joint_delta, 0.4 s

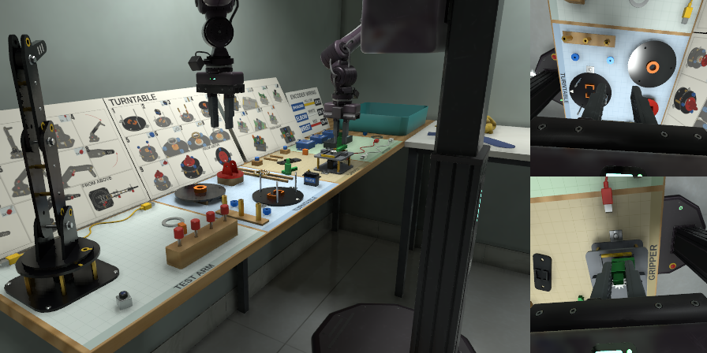R joints 71 47 -112 124 -66 -30 73, 278 -158 91, 0 1 -100, -100 0 0, 17. L joints 110 73 -124 118 -74 -2 43, 382 332 215, -1 0 -100, 100 0 -1, 34. Torso joints 832. Base. Camera -246 1094 387, 53 -79 -30, -84 -55 -1

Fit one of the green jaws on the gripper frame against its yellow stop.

R492493497493504488505483 B500500500
